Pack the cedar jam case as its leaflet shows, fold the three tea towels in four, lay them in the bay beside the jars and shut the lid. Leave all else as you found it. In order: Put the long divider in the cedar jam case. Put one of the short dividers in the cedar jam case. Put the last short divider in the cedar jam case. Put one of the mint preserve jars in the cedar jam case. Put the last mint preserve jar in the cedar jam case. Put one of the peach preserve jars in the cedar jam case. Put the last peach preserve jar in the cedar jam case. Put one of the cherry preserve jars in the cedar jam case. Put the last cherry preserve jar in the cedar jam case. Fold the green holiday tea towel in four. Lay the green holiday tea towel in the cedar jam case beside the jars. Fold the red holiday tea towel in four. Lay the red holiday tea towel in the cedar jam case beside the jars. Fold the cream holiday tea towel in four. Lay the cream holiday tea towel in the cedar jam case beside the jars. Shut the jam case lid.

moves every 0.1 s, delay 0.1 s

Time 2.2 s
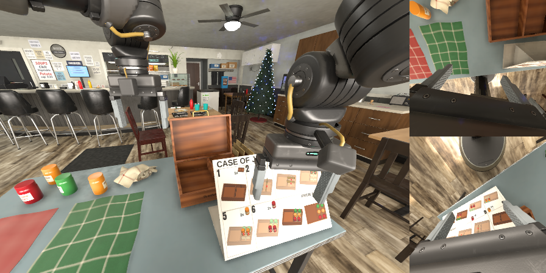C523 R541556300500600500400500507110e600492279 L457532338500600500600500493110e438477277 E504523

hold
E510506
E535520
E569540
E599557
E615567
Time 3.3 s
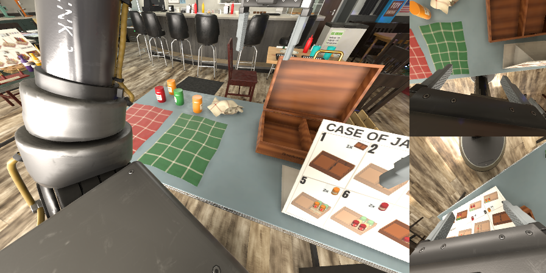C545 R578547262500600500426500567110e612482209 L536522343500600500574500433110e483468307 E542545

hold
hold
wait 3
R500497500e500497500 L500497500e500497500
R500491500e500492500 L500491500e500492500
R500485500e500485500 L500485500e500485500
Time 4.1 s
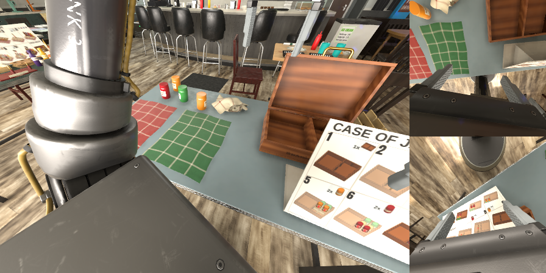C545 R578547261500600500426500568110e612482207 L537522343500600500574500433110e484468307 E543546

R499480500e500480500 L500480500e500480500
R499476500e499477500 L500476500e502477497
R500472500e497475499 L500471500e506476492
R500474499e498476499 L500473499e504477494
R500477499e500478500 L500477499e501478498
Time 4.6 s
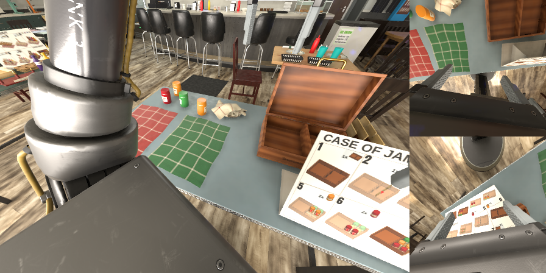C545 R578545261500600500426500567110e611481207 L537521343500600500574500433110e485468305 E543546

R500478500e500479500 L499479500e500478500
R500478501e499478500 L499478501e501479500
R500479501e500478500 L500478500e500478500
R500479500e500478500 L500478500e500478500
R500477499e500478500 L500477500e500478500
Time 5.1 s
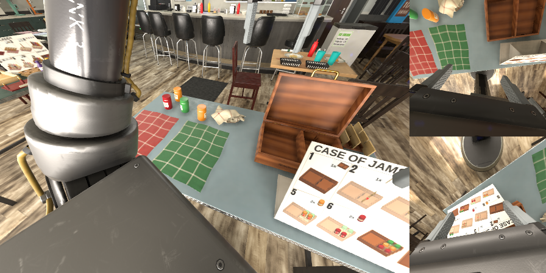C545 R579545261500600500426500567110e611481207 L537521343500600500574500433110e485468305 E543546

R500477499e500478500 L500477500e501478500
R500477500e500477500 L500477500e500478500
R500478501e500477500 L500478500e499477500
R500479500e500478500 L500479500e498477501
R499478500e500478500 L500478500e499478500
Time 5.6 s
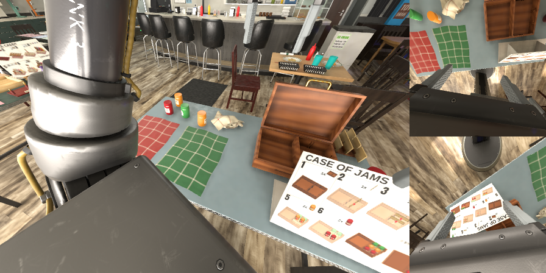C545 R579545261500600500426500567110e611481207 L537521343500600500574500433110e485468305 E543546

R499478500e501479500 L500478500e499478501
R500477500e500478500 L500477500e500478500
R500478500e500478500 L500477500e500478500
R500480500e501479500 L500480500e498478503
R500485500e504481502 L500485500e493479510
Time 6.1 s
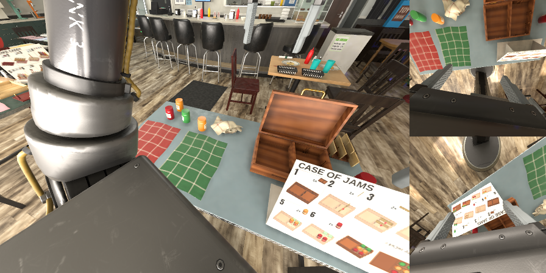C545 R578546261500600500426500567110e611481207 L537521343500600500574500433110e485468305 E543546

R500490500e503488501 L499491500e494486509
hold
hold
L501499499
hold
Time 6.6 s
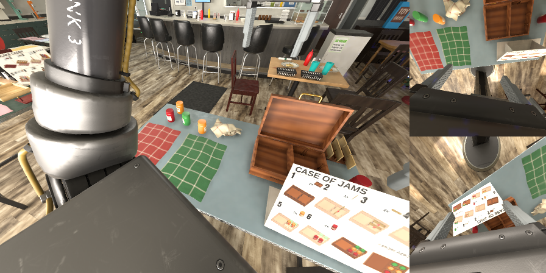C545 R578547261500600500426500567110e612482207 L537522343500600500574500433110e484468308 E543546

hold
hold
E489499
E463496
E429493
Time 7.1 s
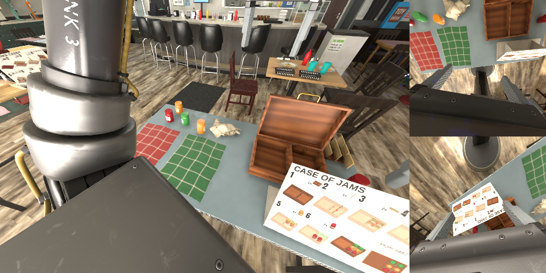C545 R577547264500600500423500564110e613482213 L531522344500600500577500436110e480468307 E540546

E398489
E380487
E380487
E398489
E431493
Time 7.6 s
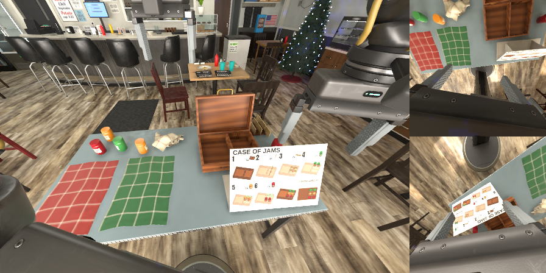C541 R541549302500600500400500508110e601484280 L458524340500600500600500492110e438470280 E505542

hold
hold
hold
hold
hold
hold
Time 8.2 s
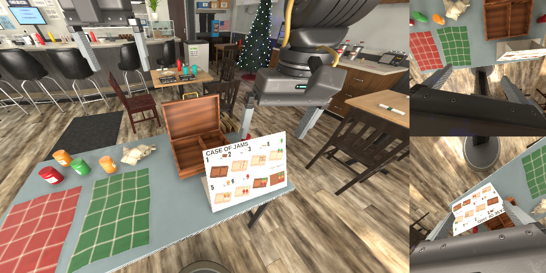C541 R535549305500600500400500499110e596484288 L449524336500600500600500501110e434470274 E500541

hold
B502500494
B507500481
B514500465
R503501502 L503501503 B520499450
B524499439
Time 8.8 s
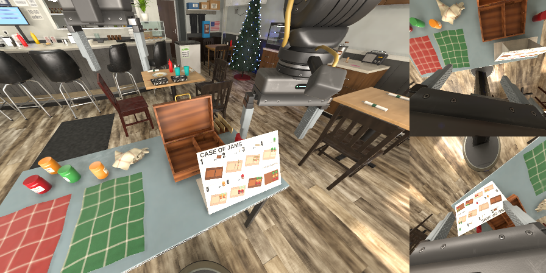C541 R535549305500600500400500499110e595484290 L449524336500600500600500501110e433470272 E500541

B526498432
B527498431
L501499498 B526498434
B523499443
B518499453
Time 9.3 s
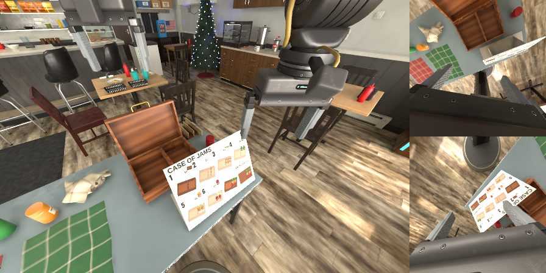C541 R535549305500600500400500499110e596484288 L449524336500600500600500501110e434470274 E500541

L498499499 B513499467
B507500482
R498499498 L497499497 B503500500
B505500514
B511500526
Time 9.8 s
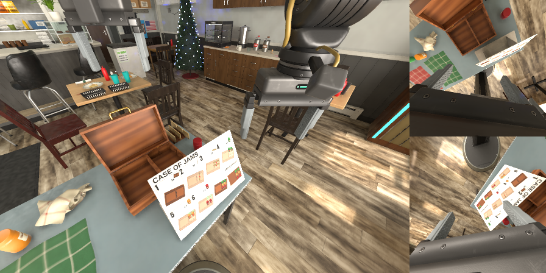C541 R535549305500600500400500499110e595484289 L449524336500600500600500501110e433470275 E500541

B516500537
L499502505 B520501548
R499501504 L499502504 B524501558
R498500501 B528501564
L497499498 B531502571
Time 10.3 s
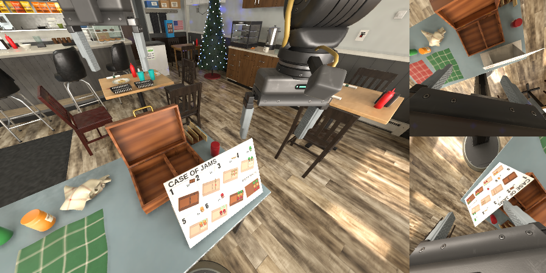C541 R535549305500600500400500499110e595484288 L448524336500600500600500501110e433470274 E500541

B533502577
R498500501 B533502578
B534502579
B534502579
B532502575
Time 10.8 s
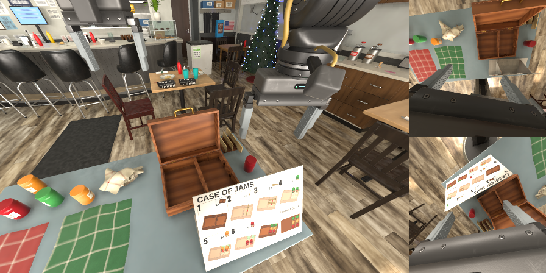C541 R535549305500600500400500499110e595484288 L448524336500600500600500501110e433470274 E500541

B530502570
B528502565
B524502555
B519501545
B515501533
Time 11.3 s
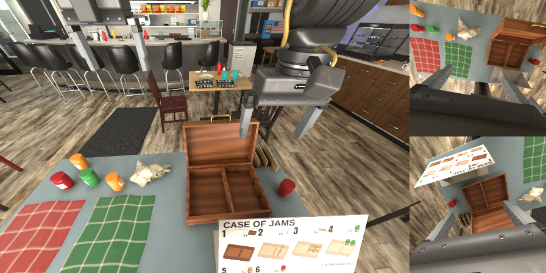C541 R535549305500600500400500499110e596484288 L448524336500600500600500501110e434470273 E500541

L502499497 B510501522
B505501510
R502500498 L502499499
hold
hold
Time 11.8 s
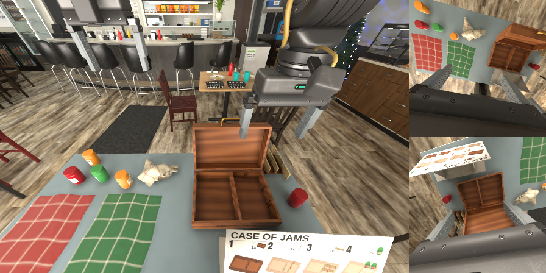C541 R535549305500600500400500499110e596484289 L449524336500600500600500501110e434470274 E500541

hold
hold
L499501500
hold
hold
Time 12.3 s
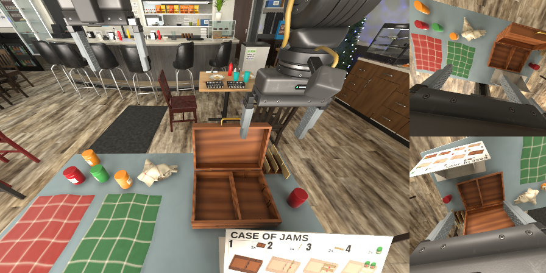C541 R535549305500600500400500499110e596484288 L449524336500600500600500501110e434470274 E500541

hold
hold
B500500500
E486504
E459512
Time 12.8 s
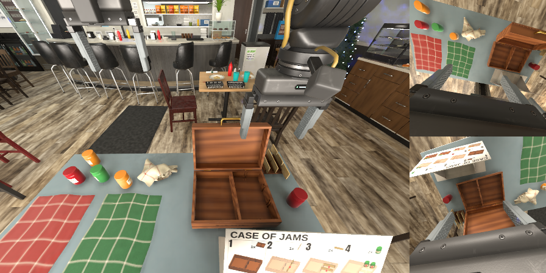C541 R533549306500600500400500496110e594484291 L446524335500600500600500504110e433470273 E498542

E429521
E411526
E415524
E440517
hold
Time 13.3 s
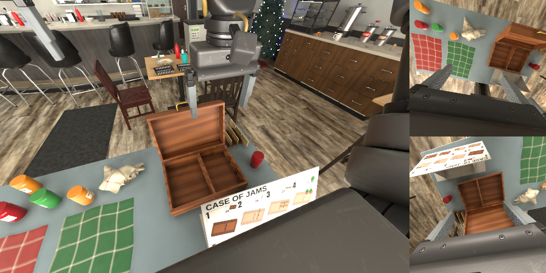C548 R502546314500600500408500460110e564481323 L410522309500600500592500540110e421467246 E477548

hold
hold
hold
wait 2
R502501503500502500500
R504502506500504500496e506498497
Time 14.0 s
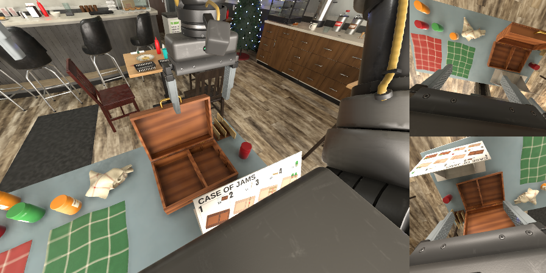C548 R498546314500600500410500457110e560481326 L407521305500600500590500544110e420467243 E474549

R507504512500508500500e511497495
R510505517500511500491e514496494
R513507522500514500500e517496494
R514508526500516500496e518495492
R515508527500517500500e517495491
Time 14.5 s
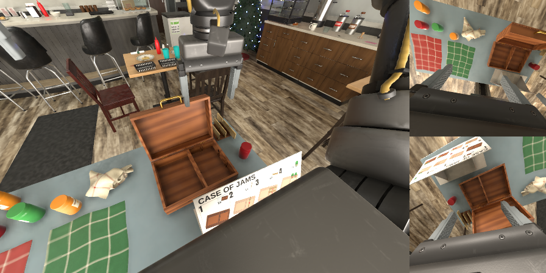C548 R503549324500600500403500476097e567480323 L407521305500600500590500544110e420467243 E474549

R515508527500518500495e515495490
R515508527501518500500e512495491
R516508527501518500496e510499495
R516508527501518500500e509504502
R516508528500518500495e508508507
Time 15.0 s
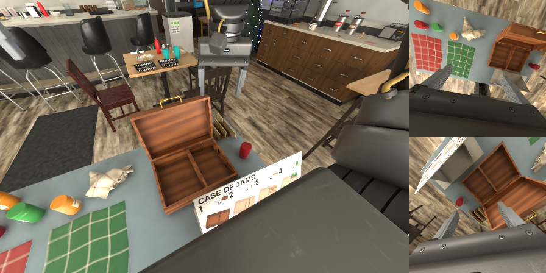C548 R512554339500600500401500511083e573479320 L407521305500600500590500544110e420467243 E474549

R515509528500517500500
R515509528500517500496
R515509527501518500500
R516508527501518500495
R516508527500517500500
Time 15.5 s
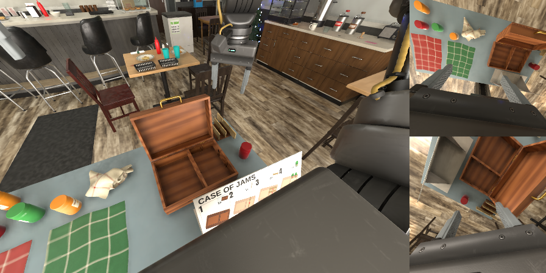C548 R520558353500600500409500541074e576484325 L407521305500600500590500544110e420467243 E474549

R516508527500517500496
R515509527500518500500
R515509527501518499495
R516509527501518499500
R515508527501517500496
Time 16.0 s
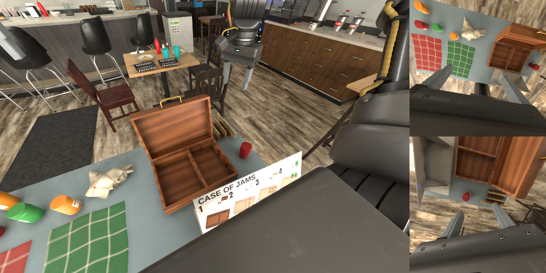C548 R527562366500600500424500565065e578489330 L407521305500600500590500544110e420467242 E474549

R516508528500518500500
R516509528500518500495
R516509528500518500500
R515509527501517500496
R514509526501517500500
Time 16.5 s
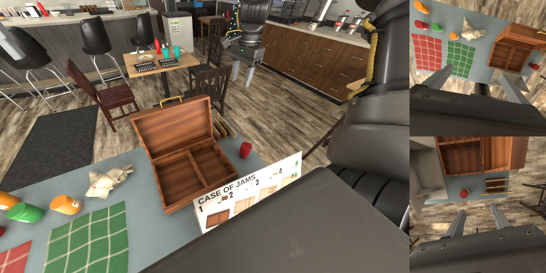C548 R535567380500600500448500585052e577494334 L407521305500600500590500544110e420467242 E474549

R513510525500518500497
R511512523500518499500
R507515521500517499500
R502518518501517500500
R499520516501518500495
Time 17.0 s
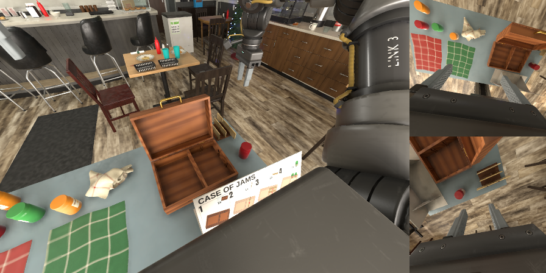C548 R539574392500600499477500597049e573500340 L407521305500600500590500544110e420467242 E474549

R497521514501518500500
R496522513500518500500
R496522513500517500500
R497523513500518500495
R496523513500518500500
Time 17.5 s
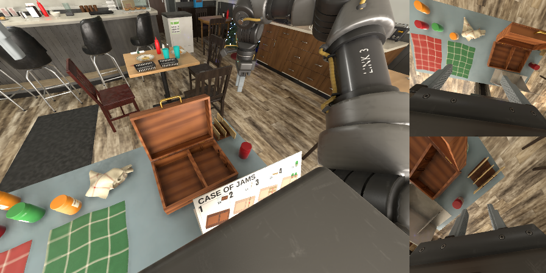C548 R537585399500600500508500600039e569509346 L407521305500600500590500544110e420467243 E474549

R496522513500517500500
R496522513501517500500
R497522513501518500496
R497522513500518500500
R496522514500517500500
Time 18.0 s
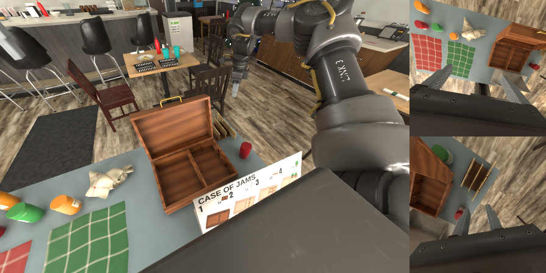C548 R536596405500600500539500592035e563518351 L407521305500600500590500544110e420467243 E474549

R496522514500517500500
R496523513501518500496
R497524512501518500500
R497527510500517500500
R498532508500517500500
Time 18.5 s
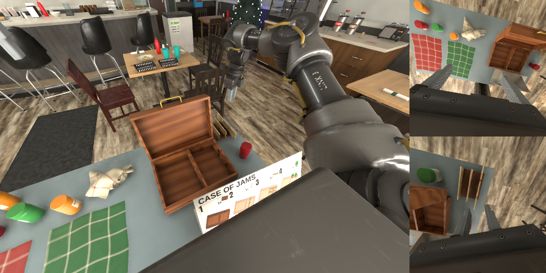C548 R534609412500600500565500576031e556530354 L407521305500600500590500544110e420467243 E474549

R498536506500517500500
R499541503501517500500
R500544501501516500500
R501541500500515500500
R500535500500513500500
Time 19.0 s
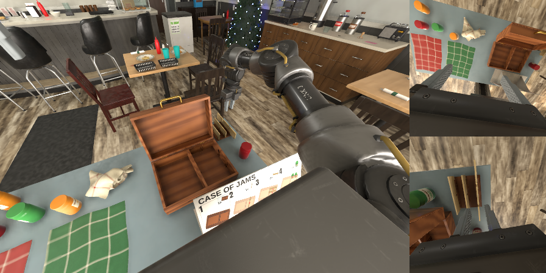C548 R533630413500600500585500553031e553544357 L407521305500600500590500544110e420467243 E474549

R499525500500509500500
R500516500501506500500
R500507500
hold
hold
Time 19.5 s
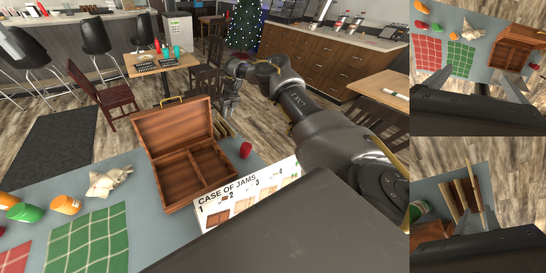C548 R533637413500600500589500545031e553550357 L407521305500600500590500544110e420467243 E474549

R500500500
hold
R500501500
R500504500
R500509499
R500514499
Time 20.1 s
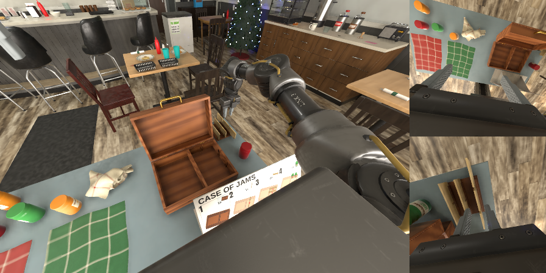C548 R533638414500600500589500545031e553551357 L407521305500600500590500544110e420467243 E474549

R500519500
R500523500
R500527499
R500527499
R500525500500500500500
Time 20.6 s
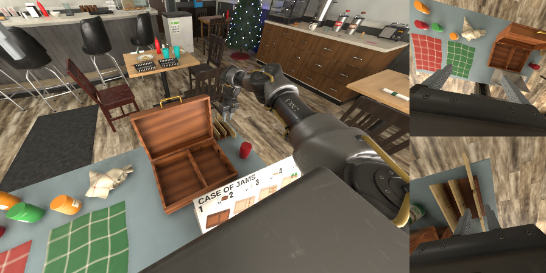C548 R533650413500600500589500545031e550560356 L407521305500600500590500544110e420467243 E474549

R500522500
R500518500
R500511500
R500506500
hold
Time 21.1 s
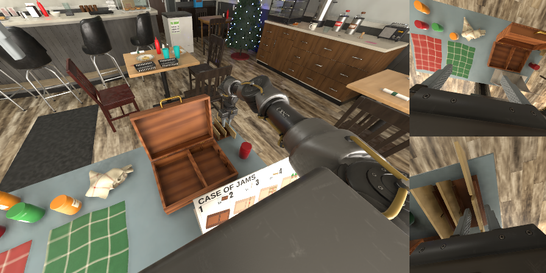C548 R533659413500600500589500545031e546566355 L407521305500600500590500544110e420467243 E474549

hold
hold
R500500500500500500469
hold
hold
hold
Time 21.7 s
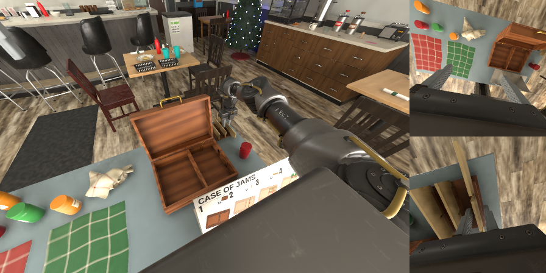C548 R533659413500600500589500545011e546567355 L407521305500600500590500544110e420467243 E474549

hold
hold
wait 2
R500497500
R500494500
R500489500
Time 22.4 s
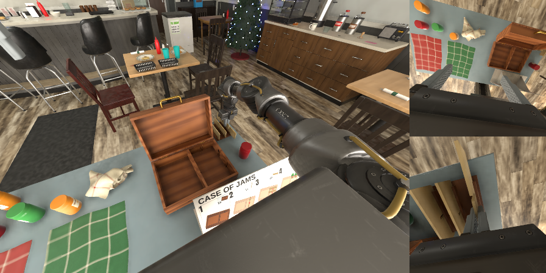C548 R533658413500600500589500545004e547566355 L407521305500600500590500544110e420467243 E474549

R500485499
R501479499
R501475498
R502471496
R502468493
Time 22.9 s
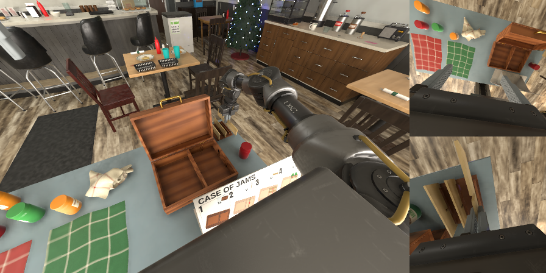C548 R533648412500600500589500545004e553557357 L407521305500600500590500544110e420467243 E474549

R505464489
R506463484
R508467477e537469495
R509475470
R510484463
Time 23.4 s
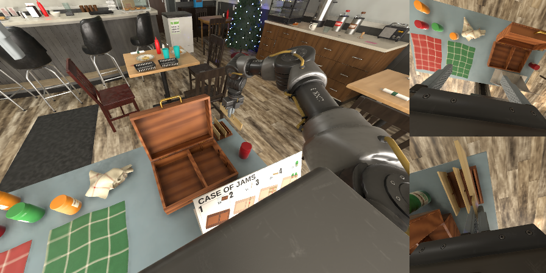C548 R537631403500600501589500545004e571541355 L407521305500600500590500544110e421467243 E474549

R510491459
R510495455
R510497454e535493488
R510498453e529490488
R508498454
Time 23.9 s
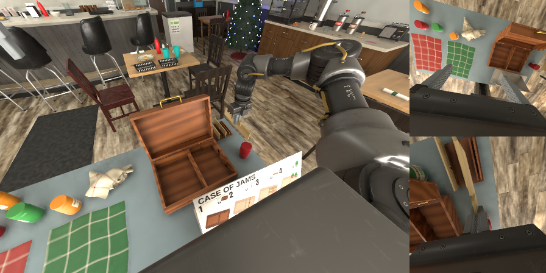C548 R543628379500600501589500545004e590537349 L407521305500600500590500544110e420467243 E474549

R501499456
R494501459
R483503463
R474505467
R466505470
